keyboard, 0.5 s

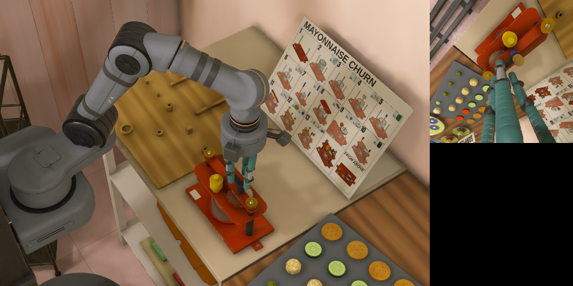R 66 1246 925, 0 100 0, -57 0 82, 31. Base. Camera 2265, 0 77 64, 100 0 0

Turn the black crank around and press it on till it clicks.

> f8 w1 k1 q1 z5
